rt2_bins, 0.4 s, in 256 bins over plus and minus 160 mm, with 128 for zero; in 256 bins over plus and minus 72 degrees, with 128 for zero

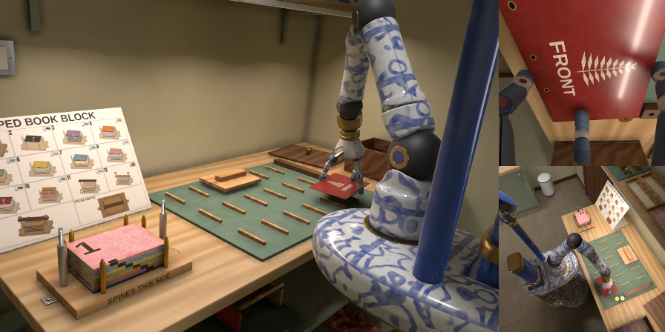R 367 -313 74, -2 -27 -96, 85 -51 13, 101, tips 0 -70 150, 78 45 143, -13 8 147. Base. Camera -265 873 508, 64 -71 -31, -72 -69 8

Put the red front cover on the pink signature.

0 128 128 136 128 128 128 102 128 128 128 128 128 128 128 128 128 128 128 128
